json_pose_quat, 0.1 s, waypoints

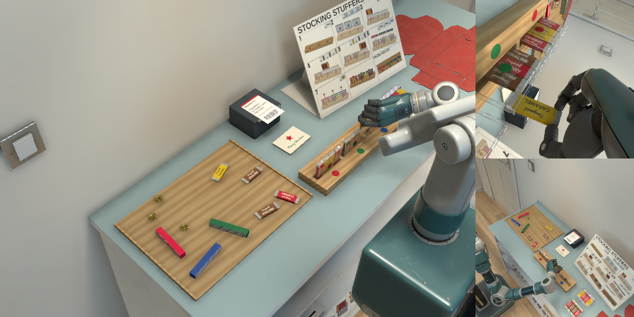R 455 -464 136, 93 -2 -37, 0 100 -4, 9, tips 18 30 106, 18 64 108, 7 44 65, -10 42 57, -22 41 52. Base. Camera -89 588 1149, 48 -49 -73, -72 -69 -2
{"arm": {"position": [0.455, -0.464, 0.136], "rotation": [0.563, -0.011, 0.826, -0.019], "gripper": 0.009, "thumb": [0.018, 0.030, 0.106], "index": [0.018, 0.064, 0.108], "middle": [0.007, 0.044, 0.065], "ring": [-0.010, 0.042, 0.057], "little": [-0.022, 0.041, 0.052]}, "base": [0.000, 0.000, 0.000]}

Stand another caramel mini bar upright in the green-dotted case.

{"arm": {"position": [0.455, -0.464, 0.101], "rotation": [0.555, -0.005, 0.831, -0.019], "gripper": 0.006, "thumb": [0.018, 0.031, 0.105], "index": [0.019, 0.059, 0.106], "little": [-0.021, 0.041, 0.052]}, "base": [0.000, -0.001, 0.000]}
